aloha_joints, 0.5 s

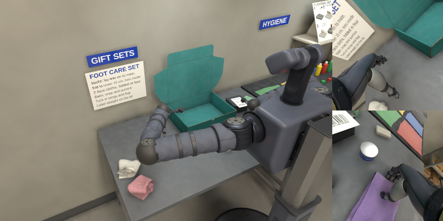R joints 73 48 -108 117 -122 96 -13, 395 -259 820, 1 16 -99, -2 -99 -16, 45, tips 15 17 125, 21 77 125, 4 77 125, -13 78 122, -28 80 110. L joints 74 78 -84 115 61 -51 37, 512 342 964, 0 1 -100, -99 16 0, 96, tips 15 13 123, 21 -106 124, 4 -106 125, -13 -107 121, -27 -101 104. Torso joints 722. Base. Camera -423 731 1809, 74 -33 -58, -43 -90 -3
[1.293, 1.362, -1.465, 2.011, 1.070, -0.895, 0.642, 1.00, 0.015, 0.013, 0.123, 0.021, -0.106, 0.124, 0.004, -0.106, 0.125, -0.013, -0.107, 0.121, -0.027, -0.101, 0.104, 1.278, 0.846, -1.887, 2.046, -2.126, 1.676, -0.219, 0.47, 0.015, 0.017, 0.125, 0.021, 0.077, 0.125, 0.004, 0.077, 0.125, -0.013, 0.078, 0.122, -0.028, 0.080, 0.110, 0.722, 0.000, 0.000, 0.000]

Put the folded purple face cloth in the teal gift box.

[1.294, 1.360, -1.465, 2.010, 1.069, -0.897, 0.642, 1.00, 0.015, 0.012, 0.123, 0.021, -0.106, 0.124, 0.004, -0.107, 0.125, -0.013, -0.106, 0.121, -0.028, -0.105, 0.102, 1.274, 0.840, -1.889, 2.040, -2.128, 1.675, -0.217, 0.13, 0.017, 0.039, 0.121, 0.021, 0.066, 0.124, 0.004, 0.069, 0.124, -0.013, 0.068, 0.122, -0.028, 0.071, 0.110, 0.721, 0.000, 0.000, 0.000]
